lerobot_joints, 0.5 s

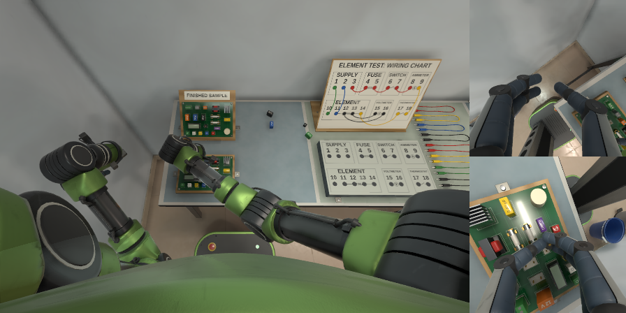R joints -52 22 68 -31 -96 -121, 393 113 19, -33 -26 -91, -92 30 25, 0, tips 0 -11 144, 12 0 143, -12 13 147. L joints 35 -14 142 26 -100 105, 363 402 201, 13 39 -91, 74 -65 -17, 19, tips 0 19 145, 12 -18 147, -12 -18 147. Torso joints 667. Base. Head 0 65. Camera 93 3 851, 42 0 -91, 0 -100 0
{"right_j1.pos": -52.1, "right_j2.pos": 22.5, "right_j3.pos": 67.6, "right_j4.pos": -30.8, "right_j5.pos": -95.6, "right_j6.pos": -120.8, "right_grip.pos": 0, "right_thumb_x.pos": 0.0, "right_thumb_y.pos": -10.6, "right_thumb_z.pos": 144.3, "right_index_x.pos": 11.5, "right_index_y.pos": 0.3, "right_index_z.pos": 143.4, "right_middle_x.pos": -11.5, "right_middle_y.pos": 13.4, "right_middle_z.pos": 147.1, "left_j1.pos": 34.7, "left_j2.pos": -13.5, "left_j3.pos": 141.7, "left_j4.pos": 25.6, "left_j5.pos": -100.2, "left_j6.pos": 104.6, "left_grip.pos": 15, "left_thumb_x.pos": 0.0, "left_thumb_y.pos": 18.7, "left_thumb_z.pos": 145.5, "left_index_x.pos": 11.5, "left_index_y.pos": -17.7, "left_index_z.pos": 146.7, "left_middle_x.pos": -11.5, "left_middle_y.pos": -17.8, "left_middle_z.pos": 146.6, "t1.pos": 667.5, "forward.pos": 0.0, "left.pos": 0.0, "turn_left.pos": 0.0, "pan.pos": -0.1, "tilt.pos": 65.0}

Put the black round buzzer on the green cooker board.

{"right_j1.pos": -52.5, "right_j2.pos": 25.8, "right_j3.pos": 61.1, "right_j4.pos": -30.0, "right_j5.pos": -93.9, "right_j6.pos": -117.4, "right_grip.pos": 0, "right_thumb_x.pos": 0.0, "right_thumb_y.pos": -5.9, "right_thumb_z.pos": 143.0, "right_index_x.pos": 11.5, "right_index_y.pos": 1.6, "right_index_z.pos": 144.7, "right_middle_x.pos": -11.5, "right_middle_y.pos": 1.6, "right_middle_z.pos": 143.2, "left_j1.pos": 34.8, "left_j2.pos": -13.6, "left_j3.pos": 141.7, "left_j4.pos": 25.6, "left_j5.pos": -100.2, "left_j6.pos": 104.6, "left_grip.pos": 15, "left_thumb_x.pos": 0.0, "left_thumb_y.pos": 18.8, "left_thumb_z.pos": 145.4, "left_index_x.pos": 11.5, "left_index_y.pos": -17.4, "left_index_z.pos": 146.6, "left_middle_x.pos": -11.5, "left_middle_y.pos": -17.7, "left_middle_z.pos": 146.7, "t1.pos": 667.5, "forward.pos": 0.1, "left.pos": 0.0, "turn_left.pos": 0.0, "pan.pos": -0.1, "tilt.pos": 65.0}
